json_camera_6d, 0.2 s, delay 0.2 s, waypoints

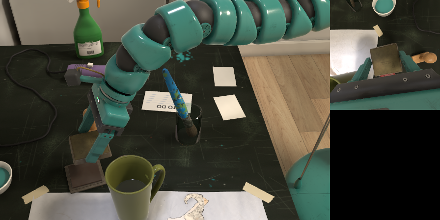R -156 65 821, -48 74 47, -32 -64 70, 75. Camera 1457, 0 -73 -68
{"arm": {"position": [-0.156, 0.065, 0.821], "rotation": [-0.821, -0.182, -0.541, -0.316, -0.644, 0.697], "gripper": 0.075}}

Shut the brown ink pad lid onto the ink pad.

{"arm": {"position": [-0.156, 0.081, 0.834], "rotation": [-0.821, -0.182, -0.541, -0.316, -0.644, 0.697], "gripper": 0.066}}
